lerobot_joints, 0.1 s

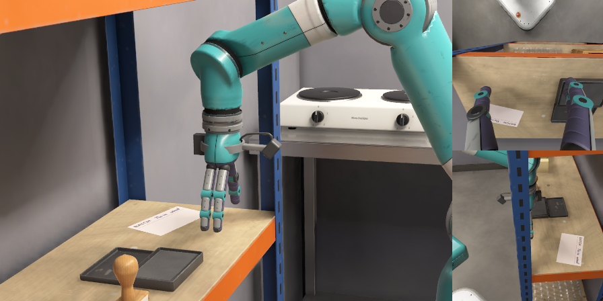R joints 48 18 95 -21 77 -118, 319 -284 1006, 2 -2 -100, 66 75 0, 106, tips 0 -63 122, 10 62 123, -10 62 123. Torso joints 523. Camera 758 716 1380, -40 -88 -25, -91 42 -4
{"j1.pos": 47.8, "j2.pos": 18.3, "j3.pos": 95.0, "j4.pos": -21.4, "j5.pos": 77.0, "j6.pos": -118.1, "grip.pos": 100, "thumb_x.pos": 0.0, "thumb_y.pos": -63.4, "thumb_z.pos": 122.3, "index_x.pos": 9.7, "index_y.pos": 62.4, "index_z.pos": 123.3, "middle_x.pos": -9.7, "middle_y.pos": 62.4, "middle_z.pos": 123.3, "t1.pos": 522.9}

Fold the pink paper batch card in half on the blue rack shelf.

{"j1.pos": 52.1, "j2.pos": 29.7, "j3.pos": 77.2, "j4.pos": -23.9, "j5.pos": 83.7, "j6.pos": -112.3, "grip.pos": 100, "thumb_x.pos": 0.0, "thumb_y.pos": -63.4, "thumb_z.pos": 122.3, "index_x.pos": 9.7, "index_y.pos": 62.3, "index_z.pos": 123.3, "middle_x.pos": -9.7, "middle_y.pos": 62.3, "middle_z.pos": 123.3, "t1.pos": 522.9}
